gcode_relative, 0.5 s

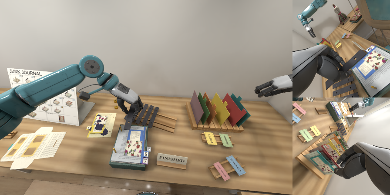R 440 -593 231, 32 -11 -94, 25 97 -2, 12, tips 16 33 124, 22 60 125, 4 61 125. L 438 19 200, -1 -3 -100, 27 96 -3, 20, tips 15 -29 125, 22 -65 126, 4 -64 126. Base. Head -7 44. Camera 156 -10 551, 72 -9 -69, -13 -99 0

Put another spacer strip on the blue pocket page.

T1 G91 G1 X0.0 Y0.0 Z0.0 A0.0 B0.0 C0.0 S12.0
T2 G91 G1 X0.0 Y0.0 Z0.0 A0.0 B0.0 C0.0 S5.5
M100 (base) 0.2 0.0 4.3
